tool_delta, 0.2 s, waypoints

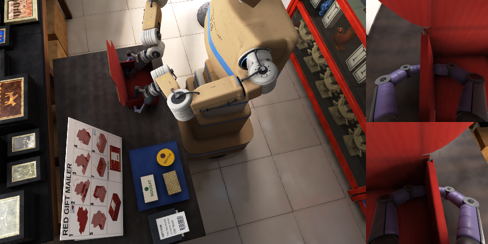R -249 1178 793, -73 69 -3, -5 -1 100, 5, tips 0 -8 129, 0 13 130. L -191 1174 583, -67 72 -18, -24 2 97, 12, tips 0 17 128, 0 -12 128. Base. Camera 1191, 4 92 39, 100 -4 0

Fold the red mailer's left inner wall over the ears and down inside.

R498498500502501500495t500510492i500480487 L492500511502506500497t500499499i500502499 B500500500
